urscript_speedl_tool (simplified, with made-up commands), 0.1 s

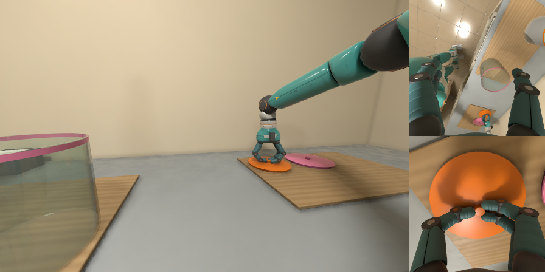R 261 208 535, 6 100 -2, 100 -6 -6, 9, tips 0 -11 129, 12 15 130, -12 15 130. L -380 -184 -18, 0 100 0, -51 0 86, 126, tips 0 75 145, 12 -74 147, -12 -74 147. Base. Head -35 10. Camera 1086, 0 18 98, 100 0 0

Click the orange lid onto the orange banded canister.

right: speedl(in_tool([-0.001, -0.002, -0.050, 0.00, 0.00, 0.00]), a=5)
right: rq_move(255)
right: set_thumb([0.000, 0.000, 0.000])
right: set_index([0.000, 0.000, 0.000])
right: set_middle([0.000, 0.000, 0.000])
left: speedl(in_tool([0.000, 0.000, 0.000, 0.00, 0.00, 0.00]), a=5)
left: rq_move(0)
left: set_thumb([0.000, 0.000, 0.000])
left: set_index([0.000, 0.000, 0.000])
left: set_middle([0.000, 0.000, 0.000])
set_base([0.000, 0.000, 0.00])
set_head([0.00, 0.00])
